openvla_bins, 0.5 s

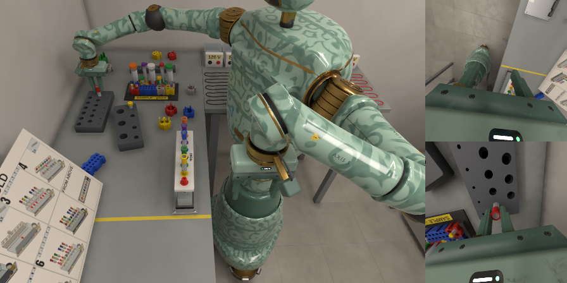R -497 -231 1219, -5 70 71, -100 1 -8, 18. L 85 103 573, -4 69 72, -100 2 -8, 68. Base. Camera 805, 5 -70 -72

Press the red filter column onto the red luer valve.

131 85 83 128 128 128 0 128 128 128 128 128 128 159 128 128 128
